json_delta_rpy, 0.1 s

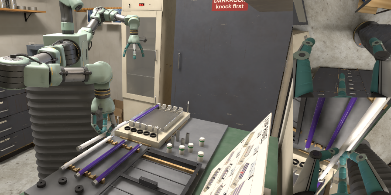R 232 -464 948, 0 0 -100, -82 57 0, 8, tips 0 -18 145, 2 7 145, -8 7 142. L 393 376 1141, 0 0 -100, 0 -100 0, 142, tips 0 82 147, 71 -41 147, -71 -41 147. Base. Camera 308 -1301 1359, 10 95 -30, 99 -10 2

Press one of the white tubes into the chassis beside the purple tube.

{"right": {"position": {"x": 17.5, "y": 20.6, "z": 0.3}, "rotation": {"roll": -0.3, "pitch": 0.6, "yaw": 0.0}, "grip": 0.19}}
